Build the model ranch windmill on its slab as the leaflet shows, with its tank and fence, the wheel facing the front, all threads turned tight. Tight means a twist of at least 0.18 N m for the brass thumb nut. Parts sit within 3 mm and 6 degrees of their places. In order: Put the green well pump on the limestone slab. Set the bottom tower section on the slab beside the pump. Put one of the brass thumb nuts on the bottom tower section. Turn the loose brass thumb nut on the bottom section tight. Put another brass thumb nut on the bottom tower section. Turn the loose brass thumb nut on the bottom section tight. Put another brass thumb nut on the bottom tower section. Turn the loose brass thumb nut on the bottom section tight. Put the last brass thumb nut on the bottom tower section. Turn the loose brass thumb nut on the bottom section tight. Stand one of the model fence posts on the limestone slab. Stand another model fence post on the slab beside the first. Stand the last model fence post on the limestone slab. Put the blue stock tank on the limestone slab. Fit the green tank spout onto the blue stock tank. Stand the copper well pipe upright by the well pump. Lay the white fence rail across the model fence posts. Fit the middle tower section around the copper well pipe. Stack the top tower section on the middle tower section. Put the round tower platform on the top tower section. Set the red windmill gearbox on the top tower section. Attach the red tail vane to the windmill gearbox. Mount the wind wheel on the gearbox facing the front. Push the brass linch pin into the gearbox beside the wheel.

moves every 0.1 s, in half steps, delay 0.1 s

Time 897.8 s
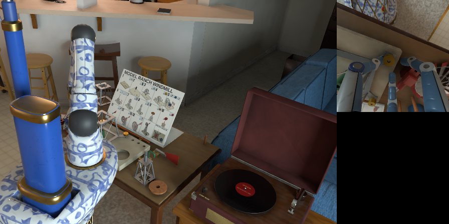C531 R404740588500600499431500572042t500469648i525514646m477513646e424605558

R473500472t500507498
R510500456t500508498
R535498469t500502499
R542500495t500499500
R538500489m498497500
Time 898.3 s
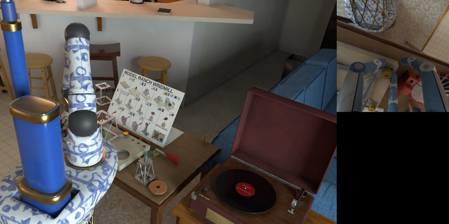C531 R403740581499600500430499572040t500474646i525514646m480520647e423603556

R532500468m494492500
R522500467m496486499
Rm503479498
Rm507474497
R502500492m514480495
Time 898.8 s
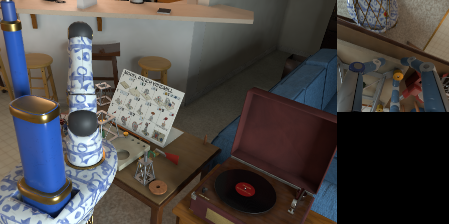C531 R408740578499600501430499572050t500472646i525514646m465525649e425602554

R501500497m516478494
R495500522m518477493
R490500549m519476492
R487498567m517480491
R487498562m507491495
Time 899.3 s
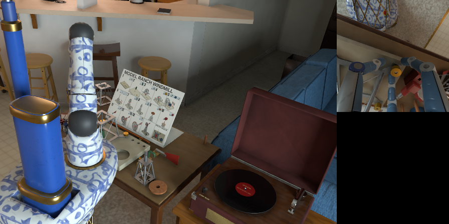C531 R407740585500600500430500572035t500472646i525514646m480503643e426604558

R488500519m497509503
R485500476t500502500m493514506
R466500472m493514506
R453498485t500504500m495507503
R476500473t500506498
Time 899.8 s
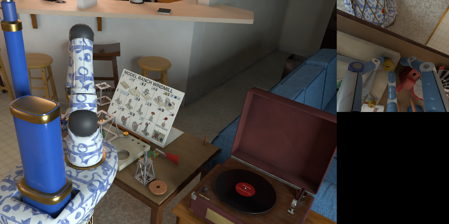C531 R401740587500600500431500572042t500468648i525514646m478512646e422605558

R510500456t500507498
R536498471t500501499
R540498501
R530500519m499497499
R519500523t500499501m495492500
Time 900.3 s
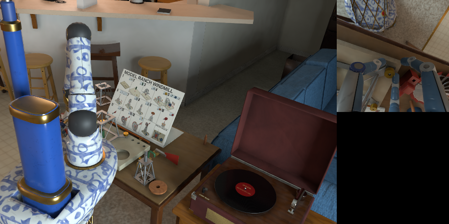C531 R405740582499600500430499572041t500473646i525514646m478520647e425603556

R507500515m498494499
Rm499498500
hold
hold
R498500501502486496500t500506499i496498500m504499500
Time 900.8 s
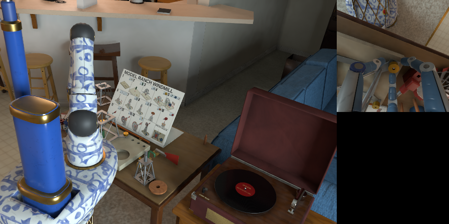C531 R407740585499600500431500572040t500472647i525514646m475513646e426604557

R498500501503472493500
R498500501504466491500m504498500
R500500500504464491500t500505500i496498500m504498500
R499500498505464492500i496498500m504498500
R499500498505466492500t500504500i496498500m504498500
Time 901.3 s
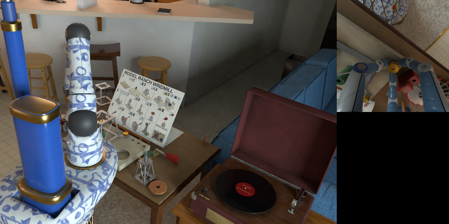C531 R406740585506600504412504548027t500480646i519512646m481511646e421603556

R498500497506466491500t500504500i496498500m504498500
R499498498507468493500t500504500i496497500m504498500
R499498498505480497500t500499500m500500499
Rt500501500i500499500m502499499
Rt500511495i489493494m514493493
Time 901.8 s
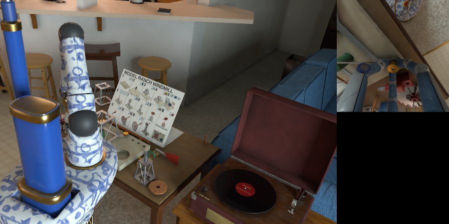C531 R406740585509599510404506528023t500481647i516509647m481510647e416603553

Rt500521489i478487485m526486484
Rt500527484i470483477m533482476
Rm532482476
hold
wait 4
R500498500499514498500
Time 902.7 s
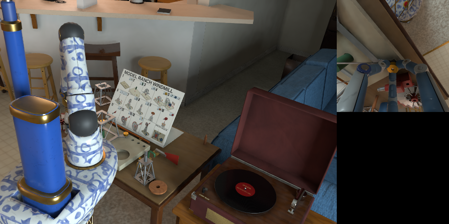C531 R406740585509599510404506529018t500484646i514508645m483509646e416603553

R499498503499530498500
R499498503502538499500
R501498502502538499500
R501500502501538497500i469487478m530479477
R500500500499540498500i469490479m528477477
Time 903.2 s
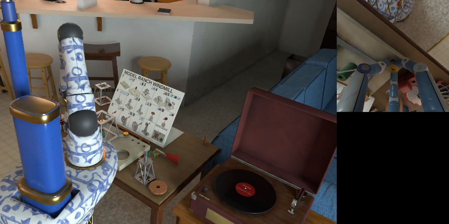C531 R406740585512599506418507557017t500485646i516504645m487513646e415604554

R500498500500540500500t500522487i470493482m524477481
R500498500502538499500t500523486i468494480m524475479
R500498500502538499500i466494479m524473478
R500498500500538500500t500524485i466495478m524472477
R500498500500528500500i465496479m523471477
